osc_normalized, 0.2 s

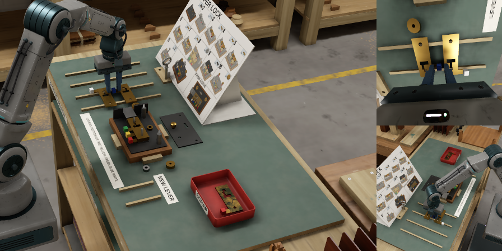R 484 286 923, 1 -1 -100, -100 4 -1, 24. Base. Camera -87 -1337 2104, 37 70 -61, 90 -43 6

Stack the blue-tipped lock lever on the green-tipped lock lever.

[0.000, 0.000, 0.000, 0.000, 0.000, 0.000, 1.00, 0.000, 0.000, 0.000]
